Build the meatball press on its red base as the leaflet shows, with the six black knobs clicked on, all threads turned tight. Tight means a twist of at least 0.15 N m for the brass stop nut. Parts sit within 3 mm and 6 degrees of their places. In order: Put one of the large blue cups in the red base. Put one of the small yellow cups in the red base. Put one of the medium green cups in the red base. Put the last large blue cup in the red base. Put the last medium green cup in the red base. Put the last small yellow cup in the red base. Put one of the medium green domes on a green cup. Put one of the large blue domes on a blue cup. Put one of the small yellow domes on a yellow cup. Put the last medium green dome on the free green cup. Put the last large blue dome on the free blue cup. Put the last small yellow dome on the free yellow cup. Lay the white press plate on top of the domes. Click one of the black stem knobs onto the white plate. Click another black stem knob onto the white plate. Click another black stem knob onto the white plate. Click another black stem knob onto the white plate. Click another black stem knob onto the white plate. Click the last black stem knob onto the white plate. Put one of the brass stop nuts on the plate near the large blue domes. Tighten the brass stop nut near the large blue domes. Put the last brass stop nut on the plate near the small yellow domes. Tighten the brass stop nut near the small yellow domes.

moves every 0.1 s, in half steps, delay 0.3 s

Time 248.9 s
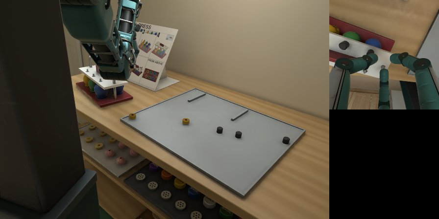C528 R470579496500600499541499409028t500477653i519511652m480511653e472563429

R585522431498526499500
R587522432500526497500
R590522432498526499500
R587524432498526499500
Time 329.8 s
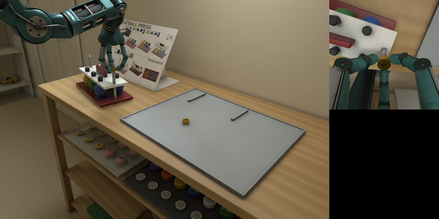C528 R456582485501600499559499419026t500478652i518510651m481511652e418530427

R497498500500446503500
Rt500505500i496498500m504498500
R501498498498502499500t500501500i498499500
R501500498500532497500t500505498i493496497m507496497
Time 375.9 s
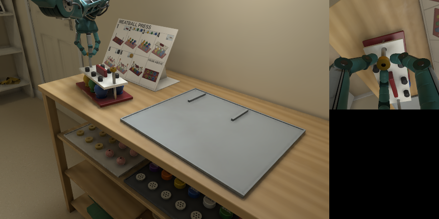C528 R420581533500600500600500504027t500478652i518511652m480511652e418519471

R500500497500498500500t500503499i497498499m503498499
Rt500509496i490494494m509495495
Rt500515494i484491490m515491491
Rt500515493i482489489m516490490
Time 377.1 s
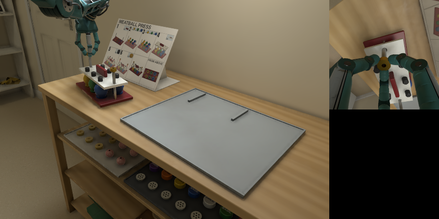C528 R420581533500600500594500466019t500481652i515509652m484509652e416527465

R501498498501612498500i483490490m516491491
R501498498501606498500t500511495i486492492m513493493
R500498500501576498500t500504498i495497497m505497497
R500498500501534498500t500499500i501500500m499500500
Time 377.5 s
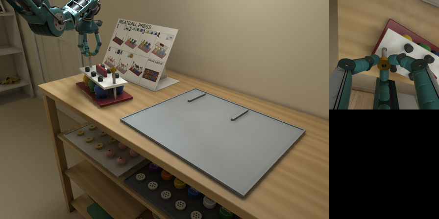C528 R420581533499600499539500408019t500482652i515509652m484509652e411538455

R500500500500472497500t500499500
R501500498498418499500t500498500i501501500m499501500
R501500498500392500500t500498500i501501500m498501500
R502500501502384501500t500498500i502501500m498501500
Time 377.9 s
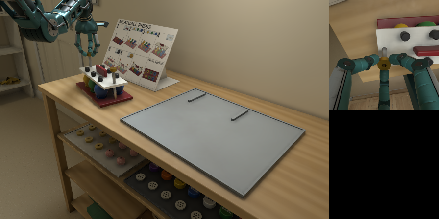C528 R420581533500600500516500401023t500480653i517510652m483510652e408539453

R502500501502384501500
R502498501499386502500i502501500
R500498500499390502500
R499498502499396502500t500501500i499500500
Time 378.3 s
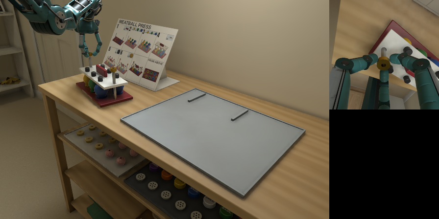C528 R420582533501600500582500443027t500477653i518511652m481511652e415532460

R499498502502420501500t500506500i496497500m504498500
R498498499502456501500
R500500497t500501500i495497500m504498500
R501498498498504499500t500504498i496498498m503498498
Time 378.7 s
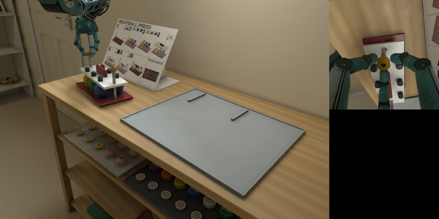C528 R420581533500600500599500512026t500479653i518510653m481511652e418516472

R503500500498536499500t500509496i490494495m509495495
R502502501500574500500t500512494i487492492m512493493
R501500498500600500500t500512495m512493494
R501500498500610500500t500513494i486492492m514492493
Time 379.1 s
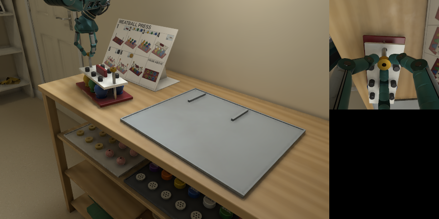C528 R420581533500600500600500508021t500481653i516509653m484509652e418517472

R501500498500612500500t500514494i484491491m515491492
R501500498503612500500t500515493i483490490m516491491
R501500498501612498500
R501500498501614498500
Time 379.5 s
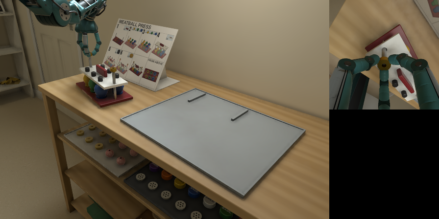C528 R420581533500600499578499438019t500482652i515509652m484509652e414532460

R501498498501592498500t500507497i491495496m508495496
R501498498501554498500t500499500i500500501m501500500
R500500500501496498500i501500500m499500500
R501500498501436498500t500499500i501501500m499501500
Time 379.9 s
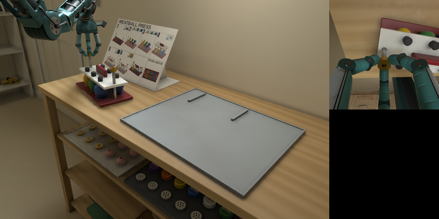C528 R420581533500600500513500401019t500481652i515509652m484509652e408539453

R501500498500398500500t500498500i501501499m498501500
R502500501500386500500t500498499i502501499
R502500501500384500500t500498499
R502500501499384502500t500499500
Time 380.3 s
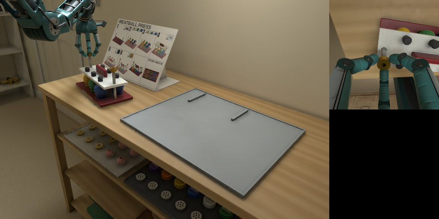C528 R420581533501600500545500410024t500479653i517510653m482510652e411538455

R500498500499388502500
R499498502500396503500i501501501m499501500
R499498502500410503500t500503500i498499501m503498500
R500498500500442500500t500505500i497498500m504498500
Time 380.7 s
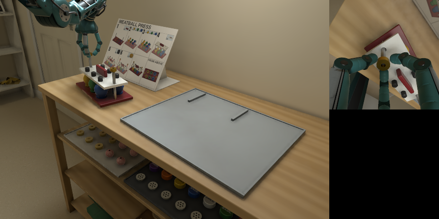C528 R420582533501600500596499473027t500477652i519511652m481511652e417526466

R498498499500472500500t500505500i495497500
Rt500501499i498499499m501499499
Rt500504498i494496497m506496497
Rt500508496i489494494m511493494
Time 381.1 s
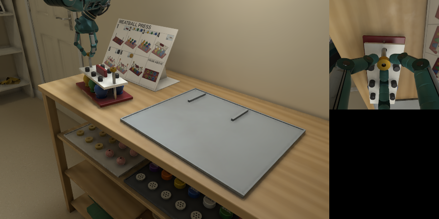C528 R420582533500600500598500518022t500480653i517510653m483510653e418514474

Rt500509496i488493493m513493493
Rm512493494
R500498500500506500500
R502498501500522500500
R502498501500558500500
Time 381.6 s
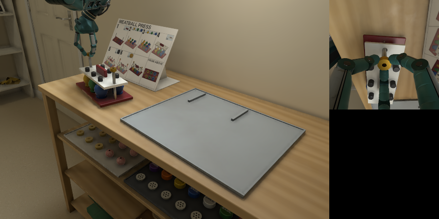C528 R420582533500600500598500519020t500482652i516509652m484509652e418514474

R502498501501592498500
R502498501501608498500i488493494
R503500500500612500500t500510495i486492492m514492492
R503500500500612500500t500511495i484491492m516491491
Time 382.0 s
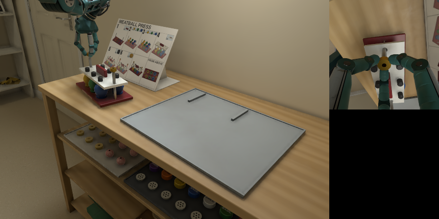C528 R420582533500600500598500481020t500482652i516509652m484509652e417524467

R500498500501612498500t500512495i484491491
R501498498501612498500i484491491m516491491
R503498500501602498500t500508496i488494494m512493494
R502498501501568498500t500502499i496498499m503498499
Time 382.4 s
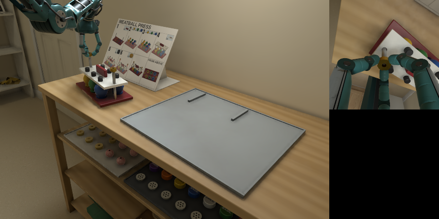C528 R420582533500600499553499416019t500482652i516509652m485509652e412536456

R500498500501520498500t500499500i501500500m499500500
R501500498500458500500t500498500m499501500
R501502498499410502500t500498500i501501499m499501499
R503502500499388502500t500498499i502501499m499501499
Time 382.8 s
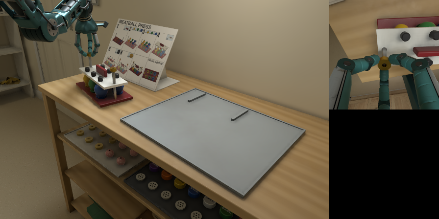C528 R420581533500600500508500400022t500481652i517510653m483510652e407540453

R500500500500384500500t500499500
R498500499500384500500
R498500499499386502500
R500498500500390503500
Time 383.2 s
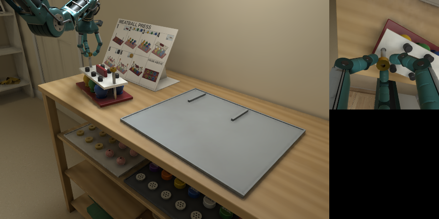C528 R421582533501600500572499430026t500478652i518511651m482511652e413534458

R500498500500400503500i501500501m500500501
R500498500499428502500t500504501i498499501m502499501
R497498500499462502500t500499501m503498501
R498498499500490500500i496498500m504498500
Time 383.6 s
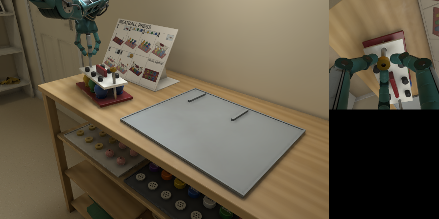C528 R420582533500600501600500502027t500478652i519511652m482511652e418520470

R500500500500508500500i496497500m501500500
R500502500500546500500t500505499i497499499m504498498
R500500500498584499500t500511496i491495495m510494494
R500500497500606500500t500515493i486492491m517490490
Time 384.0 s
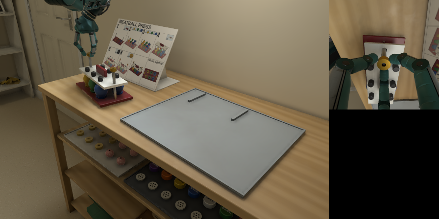C528 R420581533500600500599500516024t500477653i517510653m483510653e418515473

R501500498500612500500t500515493i483490490m518490490
R501498498500612500500
R500498500501612498500t500513494i484491491
R500498500501612498500
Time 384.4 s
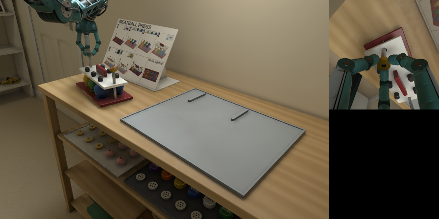C528 R420582533500600499586499449019t500481652i515509651m484509652e415530462

R498498499501610498500t500511495i487492492m515492492
R500498500503580500500t500505498i494497497m506496497
R500498500503538500500t500499500i501500500m499500500
R500498500500478500500
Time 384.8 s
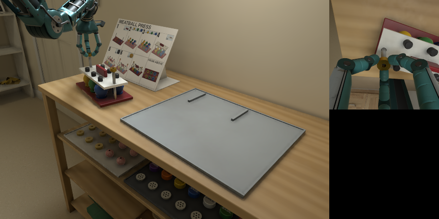C528 R420582533500600499523499403019t500481652i515509651m484509652e409539454

R500500500498422499500t500498500i501501500m499501500
R501502498498392499500t500498500i501501500m499501500
R500502500500384500500t500498500
R500500500500384503500t500499500i502501500m499501500
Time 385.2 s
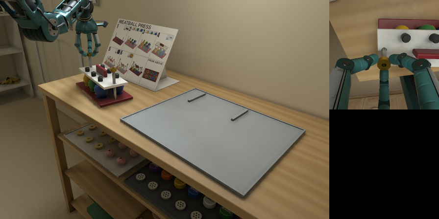C528 R420581533500600500531500405024t500479652i517510652m482510652e410538454

R500498500500386503500i502501500m498501500
R500498500499390502500i502501500
R499498502499396502500t500499500
R499498502499418502500t500505500i497498500m504498500
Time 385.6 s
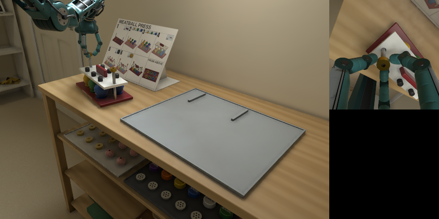C528 R420582533501600500591499459027t500477652i518511652m481511652e416529463

R498498499500452503500t500505500
R500500497500480500500t500505500m504498500
R501500498500494500500t500499500i496498501m501500500
Rt500505498i495497498m506496497
